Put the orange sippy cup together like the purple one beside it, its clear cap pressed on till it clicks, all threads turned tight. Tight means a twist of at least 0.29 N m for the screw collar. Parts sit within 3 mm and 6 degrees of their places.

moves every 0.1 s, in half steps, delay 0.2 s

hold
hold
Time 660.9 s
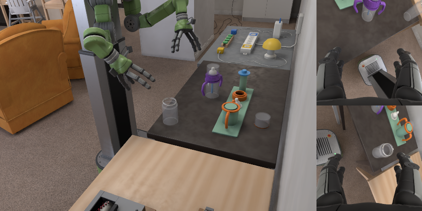C532 R473633504557582509564463433126t518426647i518574647m482574647r482426647e433598574 L530633594508586450418477447126t518574647i518426647m482426647r482574647e460609653

Le504508499
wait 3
L498500501
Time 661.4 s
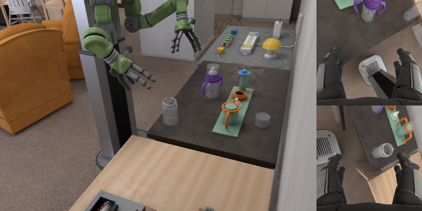C532 R473633504557582509564463433126t518426647i518574647m482574647r482426647e432599573 L530633593508586450418477447126t518574647i518426647m482426647r482574647e461611653

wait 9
B500500498
B502498491
B505495480
B508492467
B510490456
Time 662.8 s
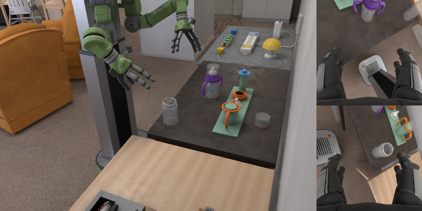C532 R472633504557582508563463432126t518426647i518574647m482574647r482426647e432599573 L530633593508586450418477448126t518574647i518426647m482426647r482574647e461610653

B512487447
B514485439
B516484431
B516483426
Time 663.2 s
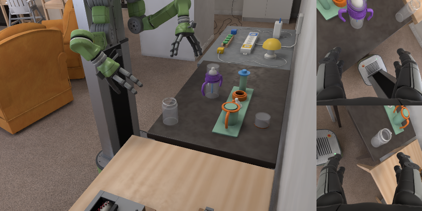C532 R460633495557582501554463425126t518426647i518574647m482574647r482426647e429599569 L528633576501586450412477459126t518574647i518426647m482426647r482574647e468610644

B517482424
B517481423
B517481424
B516482427
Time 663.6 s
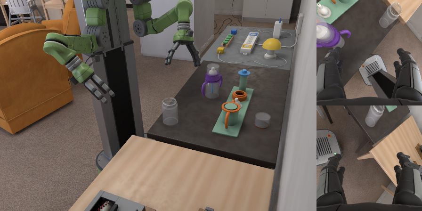C532 R437633483556582489537463415126t518426647i518574647m482574647r482426647e422599562 L521633547490586451405477479126t518574647i518426647m482426647r482574647e476610627

B515484432
B514486439
B512488447
B510490457
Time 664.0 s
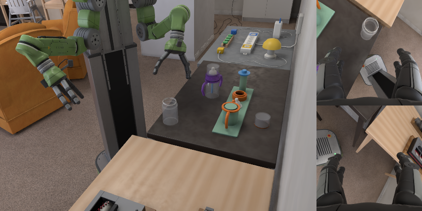C532 R410634477553582477517463409126t518426647i518574647m482574647r482426647e414599557 L506633521480587454403477500126t518574647i518426647m482426647r482574647e481610609

B507493469
R501498504 B504495480
hold
hold
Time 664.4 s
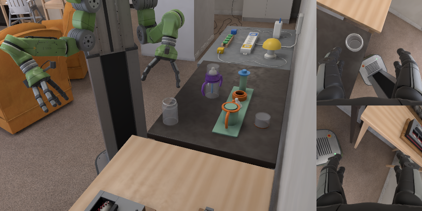C532 R394633476549582470505463407126t518426647i518574647m482574647r482426647e408599555 L495633507474587457403478513126t518574647i518426647m482426647r482574647e482610597

hold
hold
hold
hold
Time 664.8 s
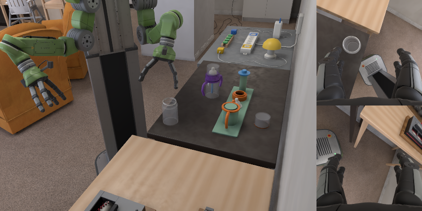C532 R392633477549582469503463407126t518426647i518574647m482574647r482426647e408599555 L494633506473586457404478515126t518574647i518426647m482426647r482574647e482610596

hold
hold
hold
hold
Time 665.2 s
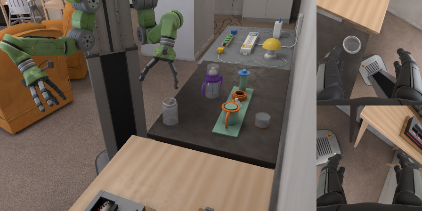C532 R392633477549582469503463407126t518426647i518574647m482574647r482426647e408599555 L494633506473586457404477515126t518574647i518426647m482426647r482574647e482610596

L514498485504492499500t500494500i500506500m500506500r500494500
L531498466509484498500t500489500i500511500m500511500r500489500
L555498456514472498500t500489500i500512500m500512500r500488500
L574498455519462497500t500491500i500511500m500511500r500489500
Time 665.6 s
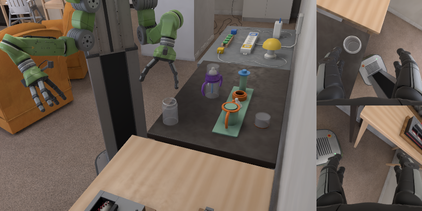C532 R392633477549582469503463407126t518426647i518574647m482574647r482426647e408599555 L495633505475587458403478512126t518572647i518428647m482428647r482572647e483611595

L587496460520452493500t500493500i500511500m500511500r500489500
L591494467521442490500t500495500i500504500m500504500r500496500
L586496474519438489500t500495500i500504500m500504500r500496500
L580498479517436486500t500502500i500505500m500505500r500495500
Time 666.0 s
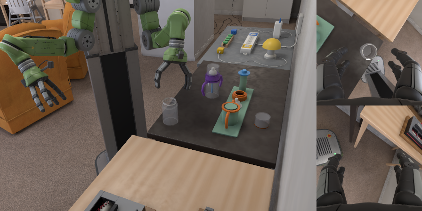C532 R392633476549582469503463407126t518426647i518574647m482574647r482426647e408599555 L510633495487593464403480483100t518559647i518443647m482443647r482557647e489612579

L574498484513434484500t500493501i500520500m500520500r500480500
L572498486508434482500t500499500i500501500m500501500r500499500
L572502486504436480500t500493500i500505500m500505500r500495500
L575504486502436477500t500500499i500491499m500491499r500509499
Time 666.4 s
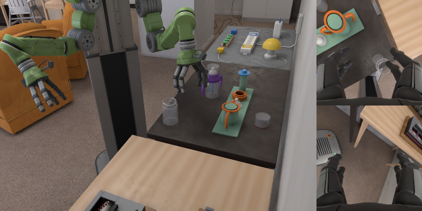C532 R392633477549582469503463407126t518426647i518574647m482574647r482426647e408599555 L528633491510597476422493438089t518556647i518451647m482451647r482549647e495611567

L582508488498436476500
L590510489495438475500
L593516489492446475500t500501500i500497500m500497500r500503500
L590524491490454477500
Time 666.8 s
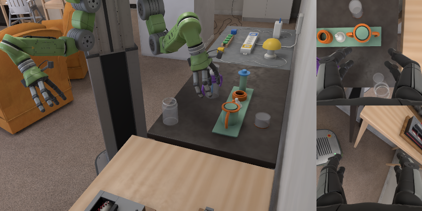C532 R392633476549582469503463407126t518426647i518574647m482574647r482426647e408599555 L546634487533594488459503409086t518552647i518450647m482450647r482550647e499610558

L570532496492466481500
L546536498494478487500
L521526500495488491500
L507510502
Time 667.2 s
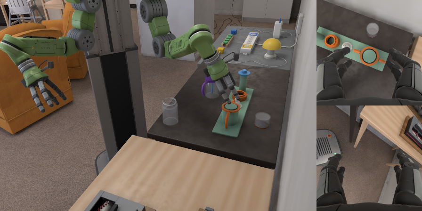C532 R392633476548582469503463407126t518426647i518574647m482574647r482426647e408599555 L565639485549587498494502400090t518553647i518447647m482447647r482553647e503611551

L500502503
hold
hold
L498500501
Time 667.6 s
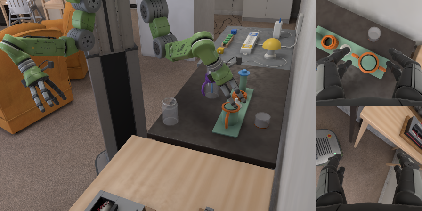C532 R392633477548582469503463407126t518426647i518574647m482574647r482426647e408599556 L568642485553585499499500400090t518553647i518447647m482447647r482553647e503612551

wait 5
L498498504
hold
hold
hold
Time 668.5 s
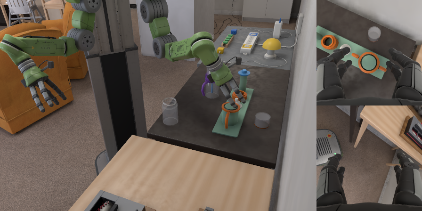C532 R392633477548582469503463407126t518426647i518574647m482574647r482426647e408599555 L568642485553585499499500400090t518553647i518447647m482447647r482553647e503612552

L498516501
L498532501
L497540503502500499500
L498536501
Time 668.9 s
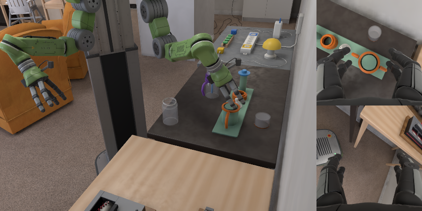C532 R392633477548582469503463407126t518426647i518574647m482574647r482426647e408599555 L568645485553585499499500400090t518553647i518447647m482447647r482553647e502612552

L498528501
L498516501
hold
L500502503
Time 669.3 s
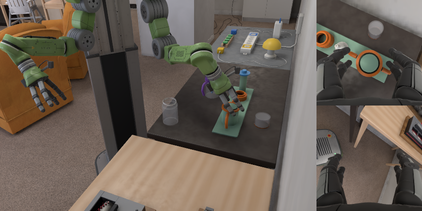C532 R392633476548582469503463407126t518426647i518574647m482574647r482426647e408599555 L568652485553585500499501400090t518553647i518447647m482447647r482553647e502614553

L500500503
hold
Lt500495500i500503500m500503500r500497500
Lt500490500i500509500m500509500r500491500
Lt500488500i500512500m500512500r500488500
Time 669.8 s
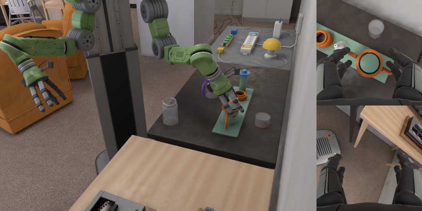C532 R392633477548582469503463407126t518426647i518574647m482574647r482426647e408599555 L568653486553585500499500400090t518553647i518447647m482447647r482553647e501614554

Li500511500m500511500r500489500
Li500505500m500505500r500495500
Lt500507500i500503500m500503500r500497500
Lt500499499i500514498m500516498r500485498
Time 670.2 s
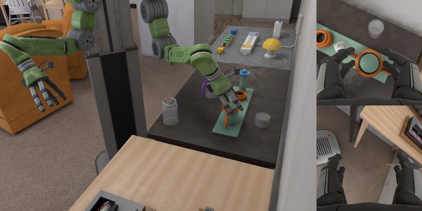C532 R392633476548582469503463407126t518426647i518574647m482574647r482426647e408599555 L568653485553585500499500400066t518541647i518459647m482457647r482543647e501614554

Lt500488499i500526495m500528495r500472495
Lt500477496i500534490m500539489r500461489
Lt500500501i500490502m500502500r500498500
Lt500508501r500498500
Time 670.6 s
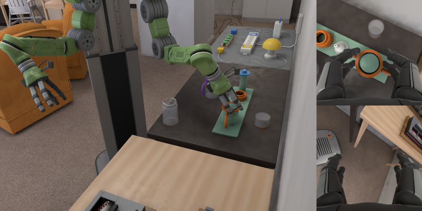C532 R392633477548582469503463407126t518426647i518574647m482574647r482426647e408599555 L568653485553585500499500400042t518535646i518477644m482459646r482541646e501614554

Li500476505m500503500
Lt500504500r500496500
Lm500505500r500495500
Lm500506500r500494500
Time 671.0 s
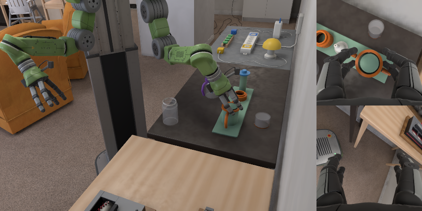C532 R392633477548582469503463407126t518426647i518574647m482574647r482426647e408599555 L568653485553585500499500400059t518538647i518463647m482458647r482542646e501614554

hold
Lm500507500r500493500
hold
Lm500508500r500492500
L498494501
L497476503500502500500m500509499r500491500
L490454503501508502500
L464436504502518506500m500510499r500490499
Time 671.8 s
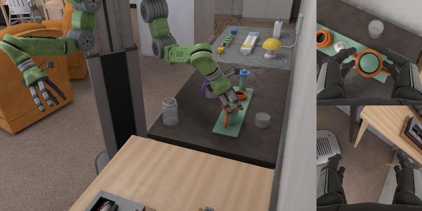C532 R392633476548582469503463407126t518426647i518574647m482574647r482426647e408599555 L568652485553585500499500400061t518539647i518461646m482458647r482542647e501614554

L438426508502528509500
L421430509503536510500m500510499r500489499
L414436510503544510500m500511499r500489499
L414446510503550510500r500488499
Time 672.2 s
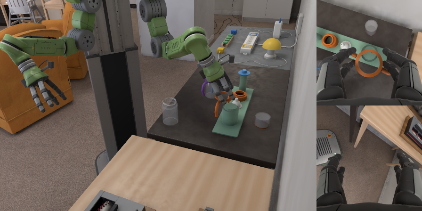C532 R393633476548582469503463407126t518426647i518574647m482574647r482426647e408599555 L558638486549587493483501401062t518539647i518461646m482459647r482542647e500613556

L417456511502552509500m500512498
L420464508501554507500r500487498
L421470509498554504500
L418476509496554501500m500513498e484504543
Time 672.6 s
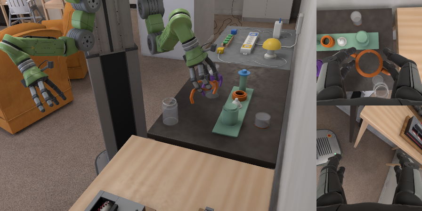C532 R392633477549582469503463407126t518426647i518574647m482574647r482426647e408599555 L540627488538590478448501415062t518539647i518461646m482459647r482542647e496611563

L414484510496554501500r500487498e484506546
L407498511493554498500m500514499r500486498
L403514509492552497500m500514499
L417546508492544497500m500515499
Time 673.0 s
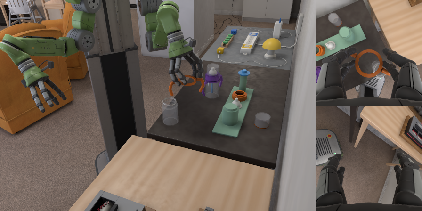C532 R392633477548582469503463407126t518426647i518574647m482574647r482426647e407599555 L521622489526589462419499442062t518539647i518461646m482459646r482541647e492612572

L437574506492538497500r500485498
L464580504493526498500m500516498
L487570503496516498500
L497544503497508500500m500517498
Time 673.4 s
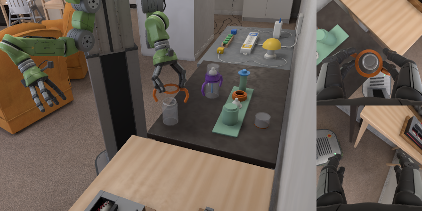C532 R392633477549582469503463407126t518426647i518574647m482574647r482426647e407599555 L505634490515586451405500470062t518539647i518461646m482458647r482541646e491614588

L498518501r500484498
Lm500518498
L498502501
Lm500519497r500483498
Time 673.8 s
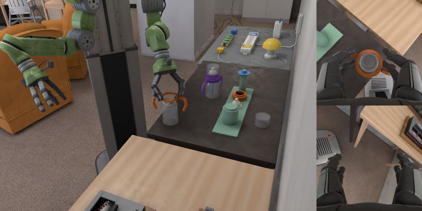C532 R392633477549582469503463407126t518426647i518574647m482574647r482426647e407599555 L504641490513585449403500474062t518539647i518461646m482459647r482541647e490614595

hold
Lr500482498
Lm500519497
Lm500520497
Lr500481497
L502500499
Lm500521497r500480497
hold
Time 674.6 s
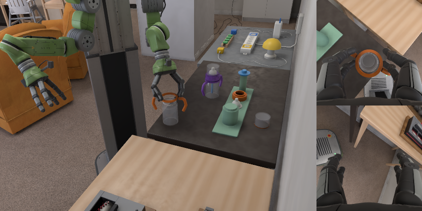C532 R392633477549582469503463407126t518426647i518574647m482574647r482426647e407599555 L504642490513585449403500474062t518539647i518461646m482459647r482541647e490614595

hold
Lr500479497
Lm500522496
hold
Lr500478496
Lm500523496
hold
L500504503r500477496
L500508503
L500508503m500524496
L500508500r500476496
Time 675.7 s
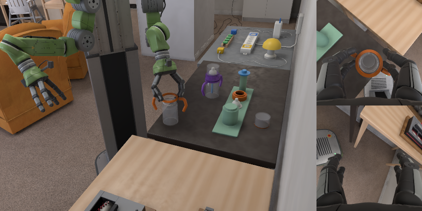C532 R392633477549582469503463407126t518426647i518574647m482574647r482426647e407599555 L504642490513585449403500474062t518539647i518461646m482459647r482541647e490614595

L500506500
L498506501m500525496
L500506503r500475495
L501508502m500525495
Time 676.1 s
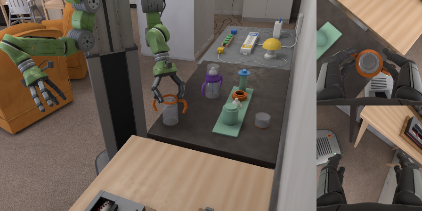C532 R392633477549582469503463407126t518426647i518574647m482574647r482426647e407599555 L504644490513585449403500474062t518539647i518461646m482459647r482541647e490614595

L500510500
L500514500m500526495r500474495
L500516500
L500516503
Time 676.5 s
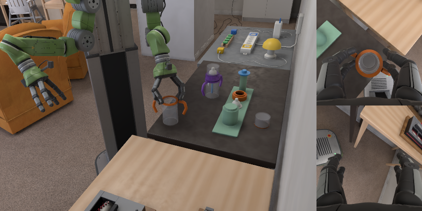C532 R392633477549582469503463407126t518426647i518574647m482574647r482426647e407599555 L504646490513585449403500474062t518539647i518461646m482459647r482541646e490614596

L500512503r500473495
L498508501m500527495
L500502500
hold
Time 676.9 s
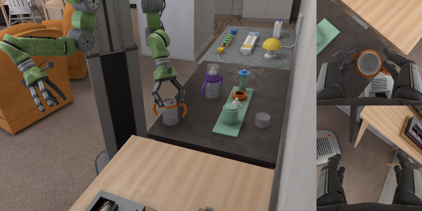C532 R392633477549582469503463407126t518426647i518574647m482574647r482426647e407599555 L504649490513585449403500474062t518539647i518461646m482459647r482541646e490614597

Lm500527494r500472495
Lm500528494
Lt500506500i500494500m500522496r500477496
Lt500510500i500490500m500517498r500483498
Lm500516498r500484498
